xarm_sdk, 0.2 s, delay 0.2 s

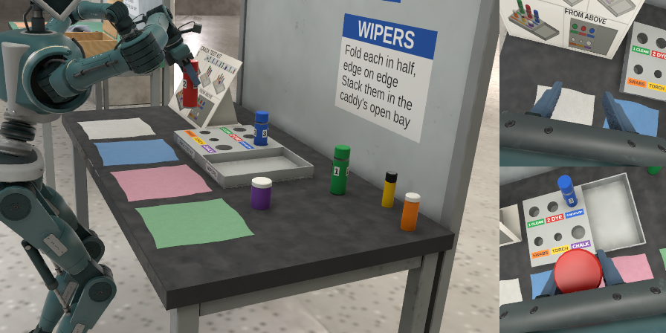R 441 -195 1134, 50 0 -87, 0 -100 0, 45. L 416 220 1106, 50 1 -86, 0 -100 0, 66. Base. Camera -146 -1821 1500, 41 84 -35, 91 -42 5
right.set_servo_cartesian([441.3, -195.3, 1134.2, 179.9, -30.1, 0.3])
right.set_gripper_position(349)
left.set_servo_cartesian([415.5, 219.5, 1106.1, -179.7, -30.2, 0.0])
left.set_gripper_position(507)
base.move(0.0, 0.0, 0.0)

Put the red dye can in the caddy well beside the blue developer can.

right.set_servo_cartesian([456.9, -185.7, 1127.6, 179.9, -30.1, 0.3])
right.set_gripper_position(313)
left.set_servo_cartesian([415.4, 219.3, 1106.0, -179.7, -30.2, 0.0])
